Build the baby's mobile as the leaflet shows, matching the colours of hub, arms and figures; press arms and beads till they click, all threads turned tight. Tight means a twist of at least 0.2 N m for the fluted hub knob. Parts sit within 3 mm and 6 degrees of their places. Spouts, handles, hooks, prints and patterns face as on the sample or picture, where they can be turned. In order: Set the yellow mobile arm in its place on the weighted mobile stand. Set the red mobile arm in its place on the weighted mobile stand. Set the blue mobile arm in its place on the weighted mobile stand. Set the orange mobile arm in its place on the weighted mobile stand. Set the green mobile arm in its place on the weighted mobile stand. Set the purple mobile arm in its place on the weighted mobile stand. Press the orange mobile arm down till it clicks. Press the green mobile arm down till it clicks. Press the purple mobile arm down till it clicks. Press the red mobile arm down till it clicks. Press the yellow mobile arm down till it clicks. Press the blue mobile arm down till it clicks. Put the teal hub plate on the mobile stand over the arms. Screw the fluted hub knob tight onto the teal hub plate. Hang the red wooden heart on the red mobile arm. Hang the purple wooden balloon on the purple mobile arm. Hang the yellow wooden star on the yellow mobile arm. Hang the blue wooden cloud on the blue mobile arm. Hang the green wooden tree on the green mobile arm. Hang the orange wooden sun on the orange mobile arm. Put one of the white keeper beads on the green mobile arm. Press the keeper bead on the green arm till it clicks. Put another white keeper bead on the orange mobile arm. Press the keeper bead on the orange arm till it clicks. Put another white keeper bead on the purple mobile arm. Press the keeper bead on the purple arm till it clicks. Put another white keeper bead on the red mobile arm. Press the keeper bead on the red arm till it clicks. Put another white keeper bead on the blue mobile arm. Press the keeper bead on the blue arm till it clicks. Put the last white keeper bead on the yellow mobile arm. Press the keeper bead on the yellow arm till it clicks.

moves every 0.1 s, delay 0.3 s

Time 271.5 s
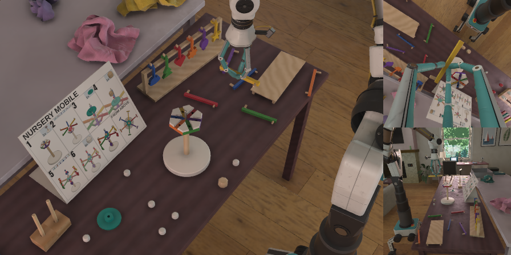C552 R536805536500600500445500416004t500489697i503507697m496507697e614688545

hold
R501498500
R504497503501500501500
R507495509502499501500
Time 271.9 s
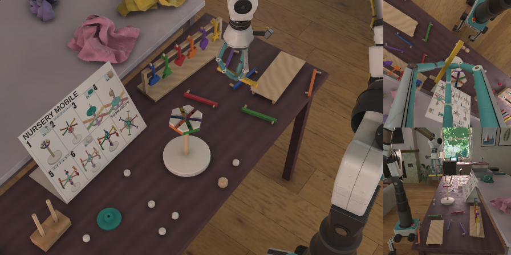C552 R535804534500600499445499416004t500489697i503507697m496507697e613688545

R512493515503499502500
R515491521503499502500
R520491526504498503500
R524491529505497504500
